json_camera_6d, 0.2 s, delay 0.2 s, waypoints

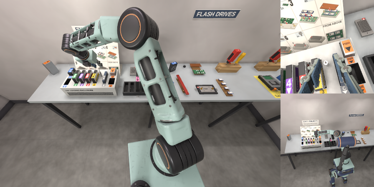R -309 -202 728, 0 6 100, 100 0 0, 35. Base. Head -9 53. Camera 689, 0 -61 -79
{"arm": {"position": [-0.309, -0.202, 0.728], "rotation": [-0.005, -0.998, 0.055, 1.000, -0.004, 0.003], "gripper": 0.035}, "base": [0.000, 0.000, 0.000], "head": [-0.154, 0.918]}

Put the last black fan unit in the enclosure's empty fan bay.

{"arm": {"position": [-0.309, -0.202, 0.727], "rotation": [-0.003, -0.999, 0.053, 1.000, -0.003, 0.006], "gripper": 0.035}, "base": [0.010, -0.053, 0.000], "head": [-0.154, 0.918]}
